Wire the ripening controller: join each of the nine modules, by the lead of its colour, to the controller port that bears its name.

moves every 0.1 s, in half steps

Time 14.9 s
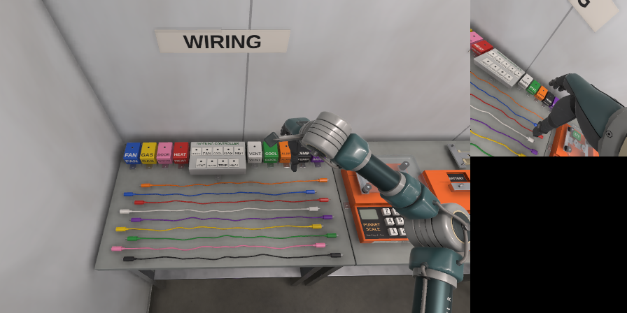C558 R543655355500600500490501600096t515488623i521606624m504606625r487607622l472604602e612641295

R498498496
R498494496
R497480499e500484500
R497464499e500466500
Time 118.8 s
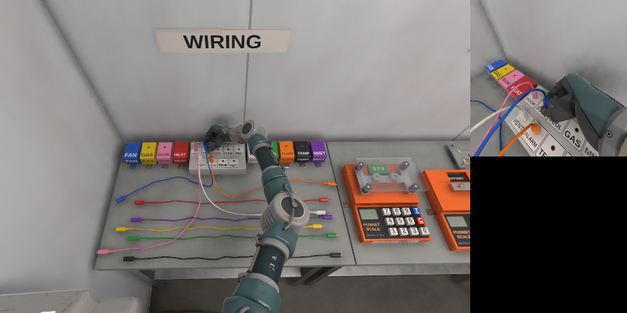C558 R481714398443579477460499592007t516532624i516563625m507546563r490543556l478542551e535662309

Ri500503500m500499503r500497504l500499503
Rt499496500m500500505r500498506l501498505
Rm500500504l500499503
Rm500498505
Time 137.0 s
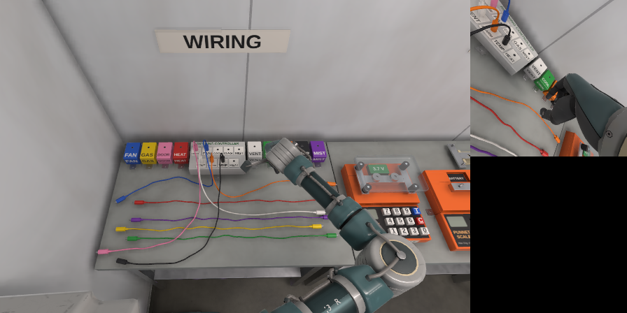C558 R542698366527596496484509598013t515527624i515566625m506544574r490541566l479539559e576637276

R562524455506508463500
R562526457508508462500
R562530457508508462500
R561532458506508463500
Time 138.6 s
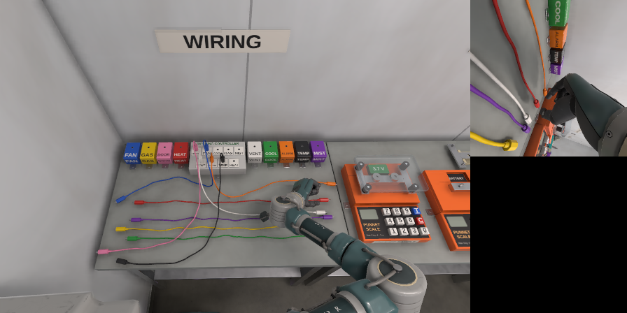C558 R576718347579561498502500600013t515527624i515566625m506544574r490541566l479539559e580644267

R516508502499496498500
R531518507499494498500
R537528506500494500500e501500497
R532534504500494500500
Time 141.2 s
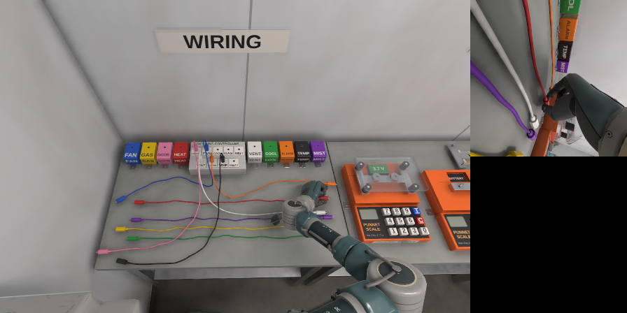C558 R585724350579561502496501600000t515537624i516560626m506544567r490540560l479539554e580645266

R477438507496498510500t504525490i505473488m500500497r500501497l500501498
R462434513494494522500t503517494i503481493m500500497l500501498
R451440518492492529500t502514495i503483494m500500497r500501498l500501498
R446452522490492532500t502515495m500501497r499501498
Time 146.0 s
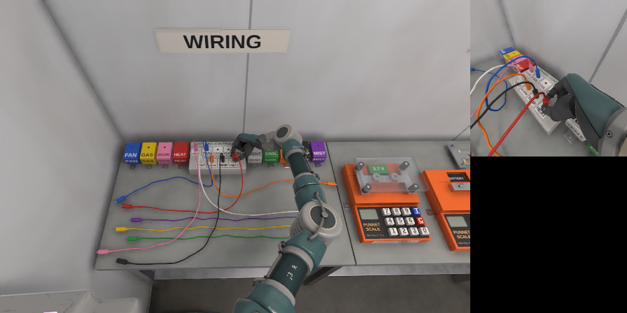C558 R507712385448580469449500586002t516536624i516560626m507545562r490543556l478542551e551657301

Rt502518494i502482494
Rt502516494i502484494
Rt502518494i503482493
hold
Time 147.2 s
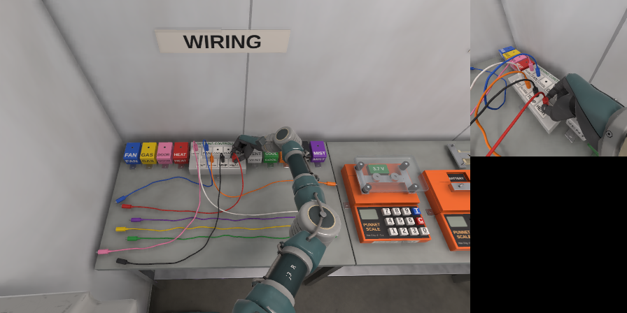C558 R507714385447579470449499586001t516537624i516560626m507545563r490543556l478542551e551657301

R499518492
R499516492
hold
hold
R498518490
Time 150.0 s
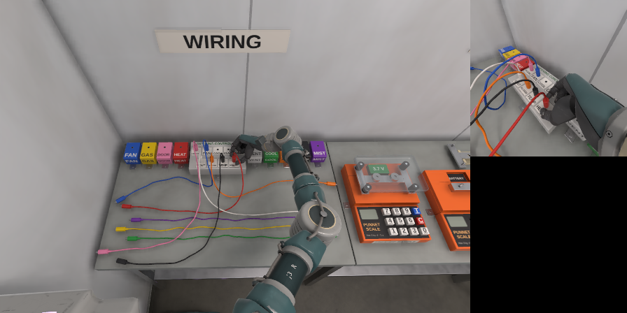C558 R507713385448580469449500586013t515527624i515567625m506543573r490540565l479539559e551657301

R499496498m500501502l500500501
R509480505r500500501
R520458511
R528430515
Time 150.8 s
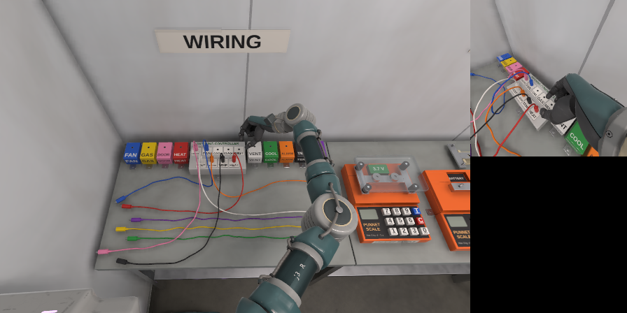C558 R516691388455585472451502587013t515527625i515567625m507543574r490540566l479539560e556646301

R527470456510512466500
R537490442511512463500
R543500435511512463500
R548508428510510466500
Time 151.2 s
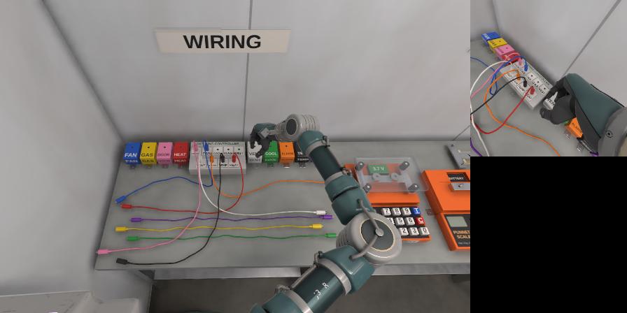C558 R525690376476596482461507592013t515527625i515567625m507543574r490540566l479539560e570637287

R552512422510510466500
R555516419510512466500
R556518416510512466500
R559522417510510466500
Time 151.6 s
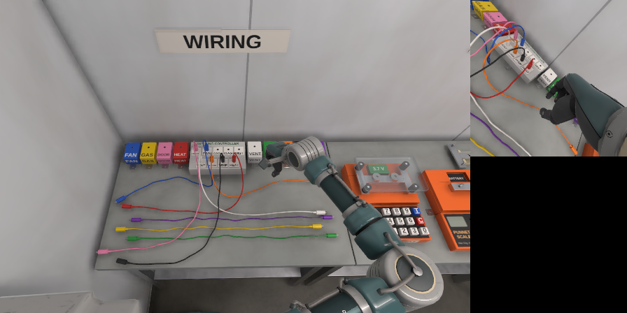C558 R538693359499600491471509595013t515527625i515567625m507543574r490540566l479539560e580634269

R559524417508510467500
R559526417508510467500
R559526417508510467500
R561528417510510466500
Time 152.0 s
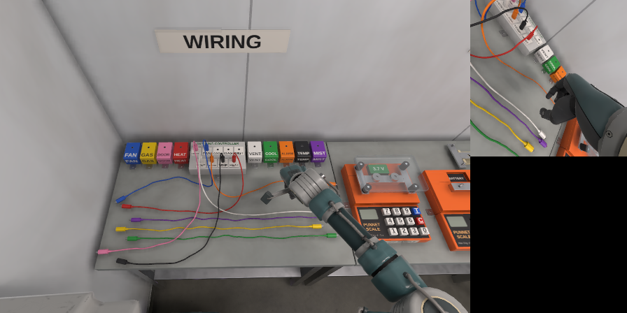C558 R552699342523597496480509598013t515527625i515567625m507543574r490540566l479539560e585634252

R562530419510512466500
R561530421507512465500
R558532424507512465500
R557536429510510466500
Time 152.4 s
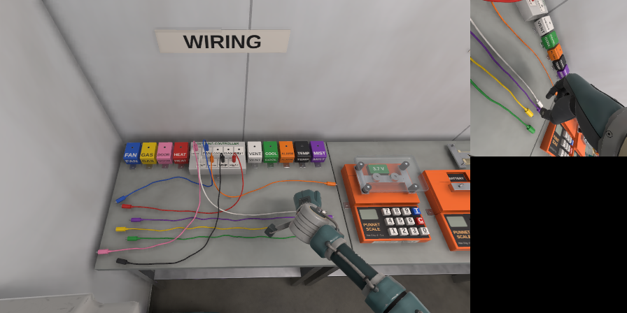C558 R565705326546589499490506599013t515527625i515567625m507543574r490540566l479539560e586633237

R555538434510510466500
R550540447510510466500
R541542462508510471500
R530538477505506481500
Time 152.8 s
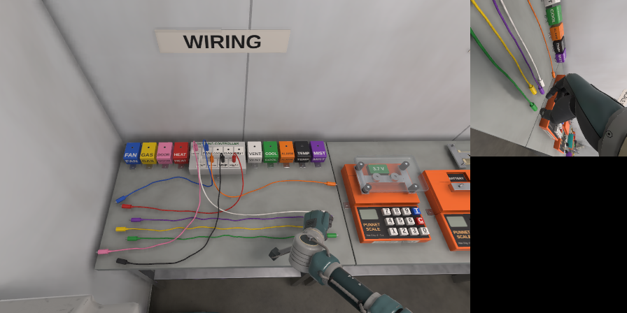C558 R576714316564577500498501600013t515527625i515567625m507543574r490540566l479539560e586632233

R520528490
R509514496
R501504497
hold
hold
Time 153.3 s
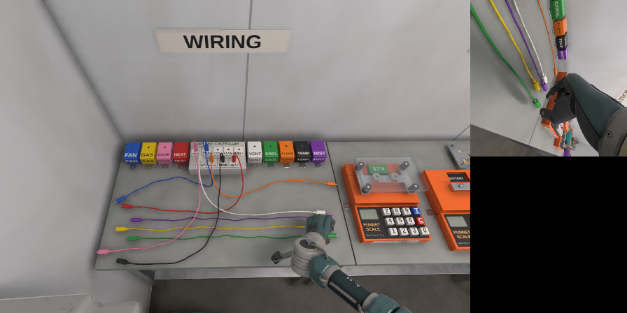C558 R578717315565576500498501600013t515527625i515567625m507543574r490540566l479539560e586632234

R514512503501500497500
R528526506
R532538504499498498500
R525540503
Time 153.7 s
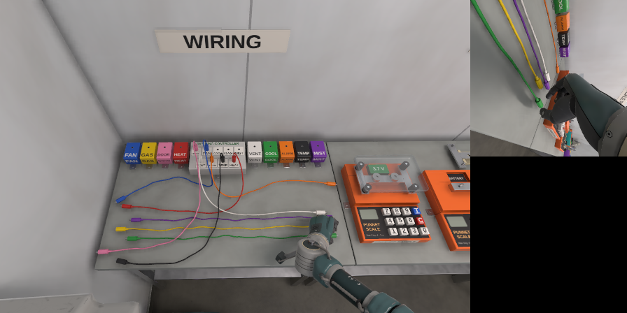C558 R583721316566575501498501600013t515527625i515567625m507543574r490540566l479539560e586633236

R517534499
R509524501
R502512499
hold
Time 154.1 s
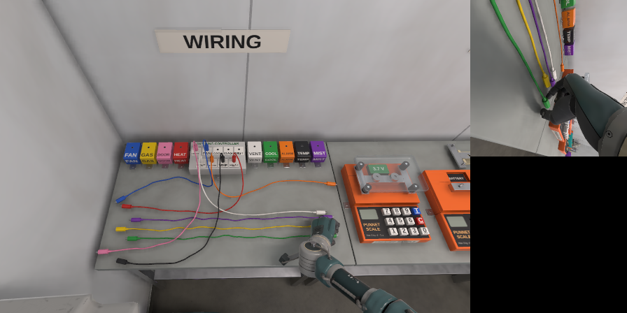C558 R585726316566575501498501600013t514527625i515566625m507543574r490540566l479539560e586634238

R500506496500500500500
Ri500501501
hold
R501504497t502504500i500499501
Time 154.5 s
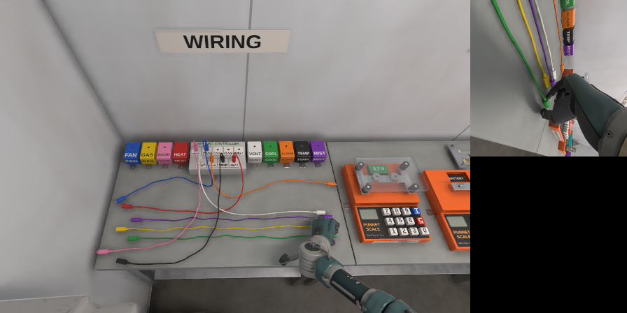C558 R585726316567575502497500600013t514527625i515566625m507543574r490540566l479539560e586634238

R502502499t502506500i501496501
R502500499i501495500
R500500500t501506500i501493500
R499500498t500505500i501492500
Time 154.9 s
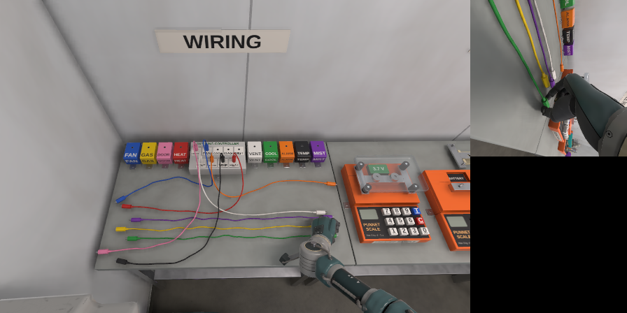C558 R586726317566575502497500600005t515533625i515562626m507544574r490540566l479539560e586634238

R498500496t500505500i501492500
Rt501506498i502492497
Rt502517493i503482492m500500498r500500498l500501498
Rt503526488i505472486m500500497r500500497l501500497
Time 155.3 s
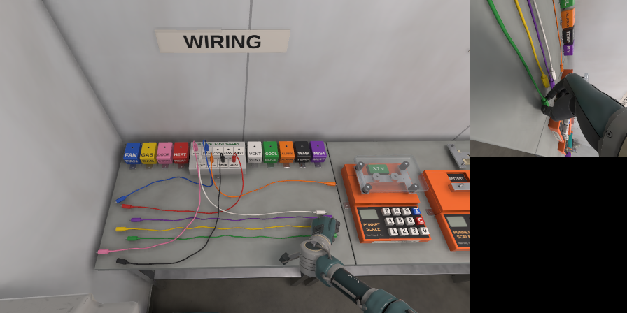C558 R586726317566575501497500600002t515535625i516559626m507544573r490540565l479539559e586634238

Rt504529487i506471486m500500497r500500497l501500497
Rm500500497r500500497l501500497
Rm500500497r500500497
Rt503525489i505474488m500500497r500500497l500500498
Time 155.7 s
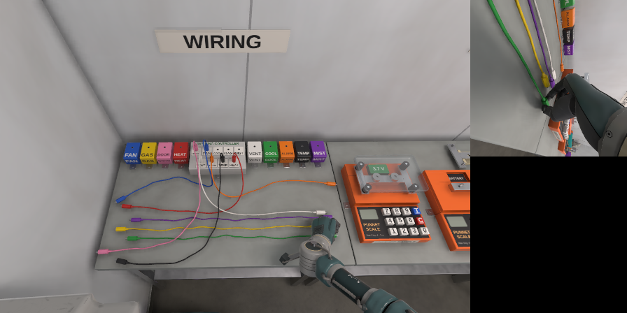C558 R586726317566575501497500600001t515536624i516559626m507544569r490540561l479539555e586634238

R497496497t504527488i506472486m500500497r500500497l500500498
R488480498m500500497l500501498
R476458499t503524490i505475489m500500497r500501497l500501498
R451440501500500504500t502516494i503483493m500500497l500501498
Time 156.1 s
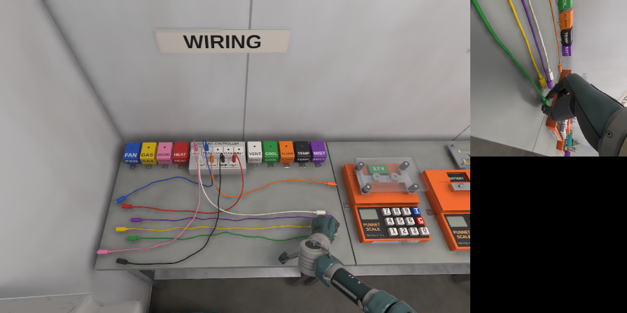C558 R584722317566575501498501600001t515536624i516559626m507544566r490541558l479540553e586633237

R426432504498498512500t501513496i502486495m500500497
R410434507497498519500t502513496m500501498r499501499l500501499
R404440509496498523500
R401444510495496526500t502516495r500501499
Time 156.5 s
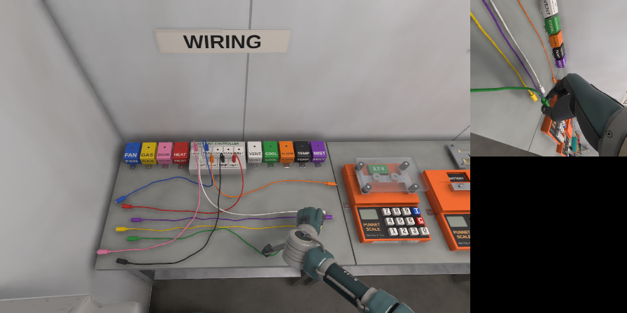C558 R566709318557582501496502600002t515534624i516559626m507545563r490542556l478541551e586632235

R401448512496496528500t502514495i502487495r500502499
R400450515495496530500
R400452519495496530500
R402456525496496532500
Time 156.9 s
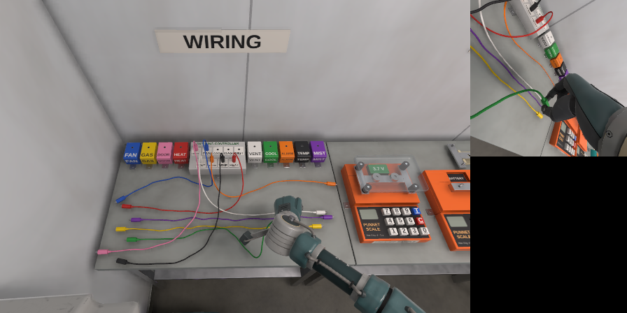C558 R545699322539592499492504600002t515535624i516559625m507545563r490543556l478541551e586634242

R404460529494496533500
R408460533495496535500
R409464537495496535500
R414466544495496536500e489498557
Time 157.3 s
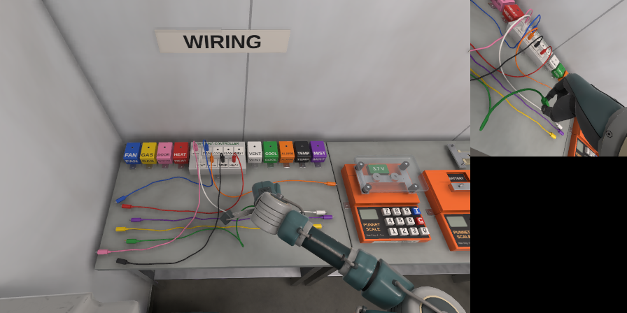C558 R525691329515599496488505599002t515535624i516559625m507545563r490543556l478541551e584635255

R421470550494496537500e486492555
R428474557494496537500t502515495i503485495e484498552
R435480563494496539500t502514496i502486496e480508551
R440484570494496539500t502517494i503484494e481510549
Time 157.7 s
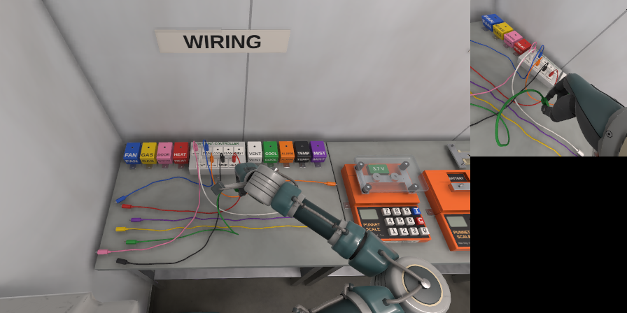C558 R508686341488599492484506598002t515535624i516559626m507545563r490543556l478541551e580635267

R448488578496496538500t502515495i502485494e477510550
R454494584495496536500t502518494i503482493e476512551
R460502588495496536500t503521492i503480492
R467508594495496536500t503524491i504477491
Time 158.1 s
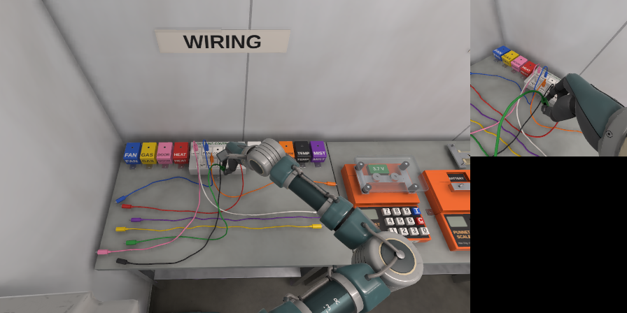C558 R498685359462592487479505598002t515535624i516559625m507545563r490543556l478541551e575638279

R476514599495496536500t504526489i505475489
R481524601495496536500t504528488i505472487
R485534601497496534500
R490546597496496532500
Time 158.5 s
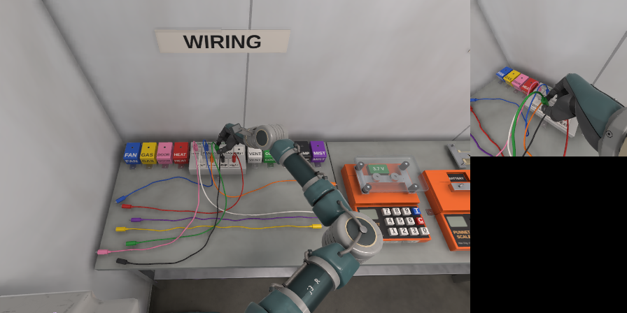C558 R493689381441578482475503597001t515535624i516558626m507545563r490543556l478541551e564647292

R493556587497498529500
R495562567498498522500
R497560546499498513500
R499550524
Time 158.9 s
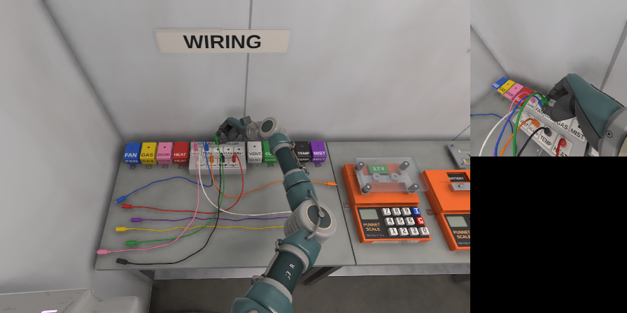C558 R492700397429567479473501596001t515535624i516558626m507545563r490543556l478541551e547659303

R497538510
R498520501
Rt503521492i503479491l500501500
Rt502513496i502487496m500500499
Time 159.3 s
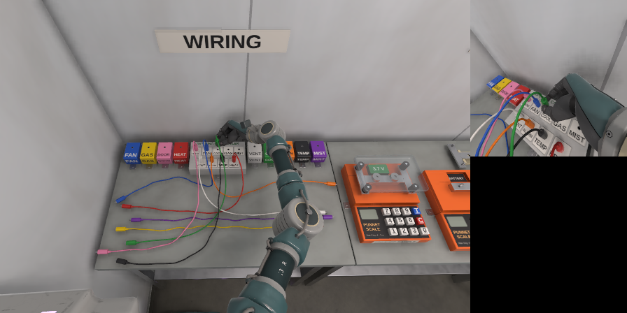C558 R492706398428567479473500596001t515535624i516559626m507545563r490543556l478542551e542662305

hold
Ri502487495
R498506496i502486495
R498514496e492502506
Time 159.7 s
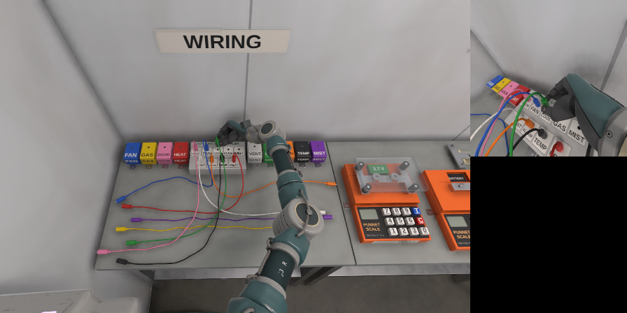C558 R492706398428567479473500596002t515534624i516559626m507545562r490544556l478542551e542662305

R498518496e489502505
R498514496
R498514496
R497510497
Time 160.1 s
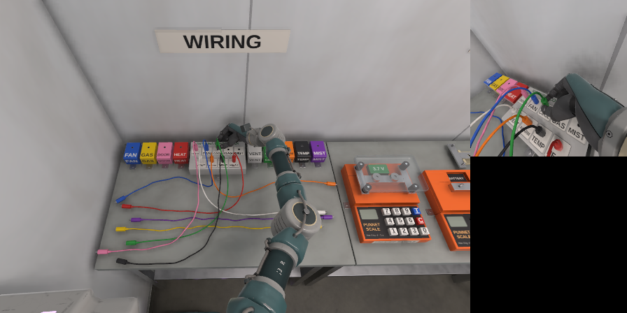C558 R492710398428567479473501596002t515534624i516559626m507545562r490544556l478542551e541663305

R497508497
R498508496500502500500
R498506496
R498502496500500500500
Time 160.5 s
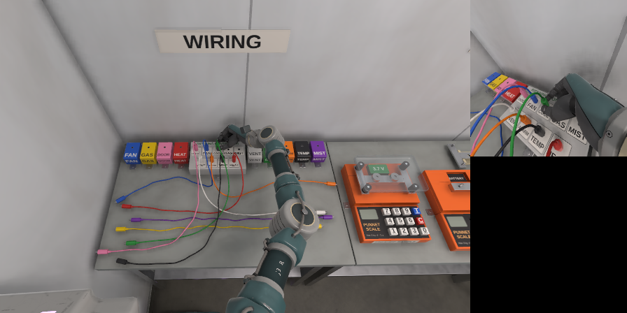C558 R492712398428566480473500596002t515534624i516559626m507545562r490544556l478542551e541664305

hold
hold
R498502494t503517494i503484494m500500501
R498508494t503520493i504481493
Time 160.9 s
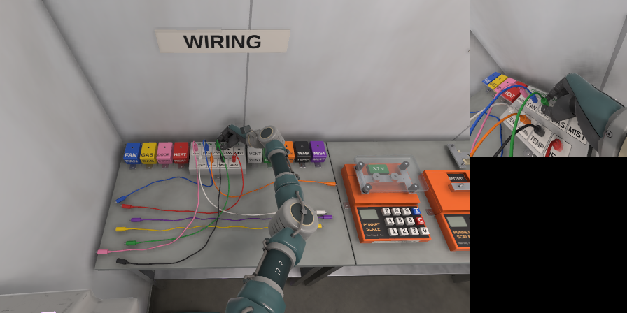C558 R492712398428566480473500596002t515535624i516559626m507545562r490544556l478542551e540664305

R498510494t503523491i504479491
R498512494t503525489i503476489
R496512495t503527488i502473487
R496514495t503528487i502472486
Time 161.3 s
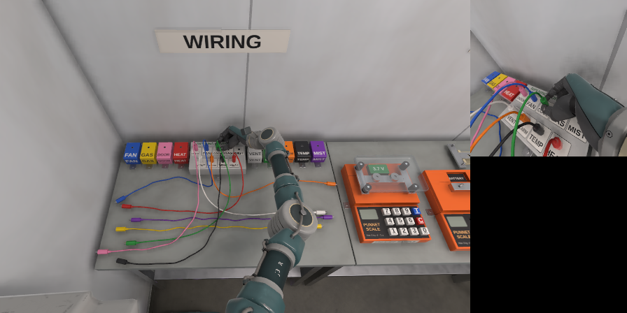C558 R492713398428566480473500596001t516536624i517559626m507545563r490544556l478542551e539665305

R497518493
R498518490t503527488i505472487
hold
R497514493
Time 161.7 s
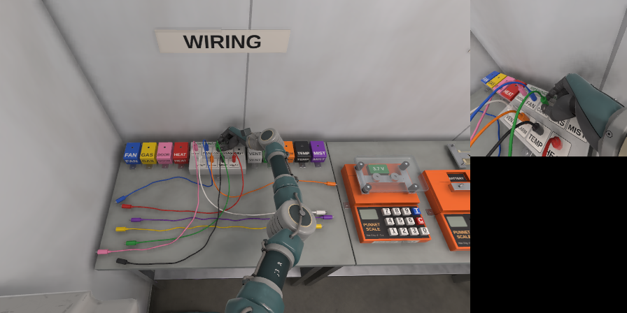C558 R492714398428566480473500596001t517536624i517559626m507545563r490544556l478542551e539665305

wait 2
R496516491
R496518491
R496514491
R495506493
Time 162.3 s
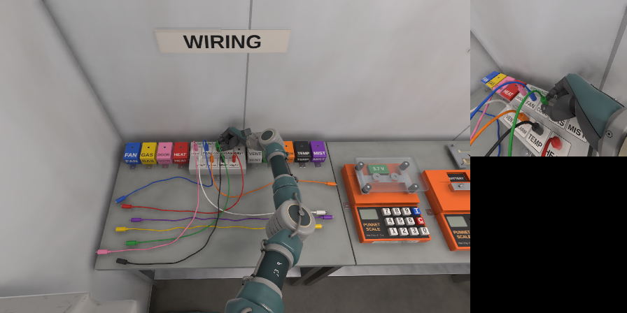C558 R492714398427566480473499596001t517536624i517559626m507545563r490544556l478542551e539665305

R494500496
R495494498
R495494498
hold
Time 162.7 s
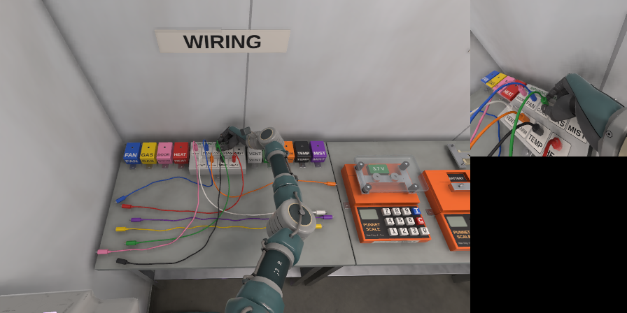C558 R492714398428567479473501596001t516536624i516559626m507545563r490544556l478542551e539665306

Rt502520492i504478491
Rt501512496i502486495m500500499
Rt501509497i502489496
Rt501504499i501496499m499500500
Rt500501500i500501500m500500501
Rt501500500i500501500
Rt501499500i500502500
Ri500502500
Rt501495499i500505499m500499502r500499501l500499501
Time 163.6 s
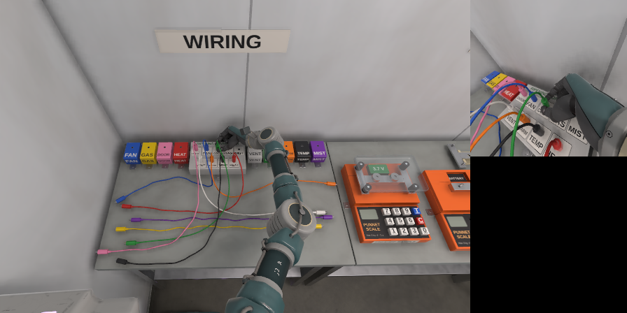C558 R492714398428567479473501596006t515533625i516562626m507545563r490544556l478542551e539665306

Rt500494499m500500502r500499502l501498504
Rt499495500i499503500m500497505r500499505l500499503
Rm499499508r500497505l501498505
Rr500498506l500500503
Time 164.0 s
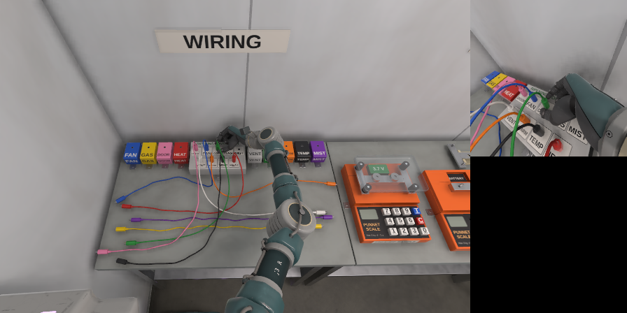C558 R492714399428566479473501596013t515527624i515567626m507542569r490541560l478540555e539665306

Rt500501500r500499505l500500503
Rt500501500m500500502l500500502
Rm500500502r500500502
R501496497
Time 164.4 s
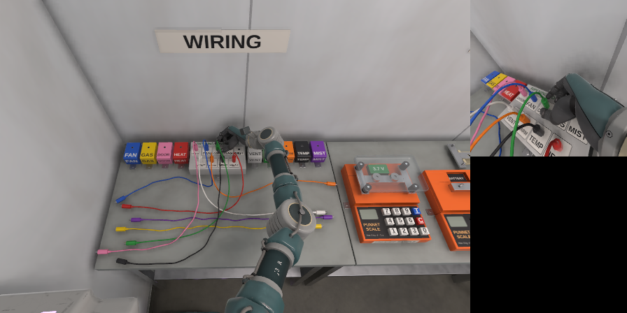C558 R492714398428567479473501596012t515527624i515567626m506543573r490540566l478540558e539665306

R516482502l501500501
R530466505
R539448501503502490500l501499501
R543434493502502480500
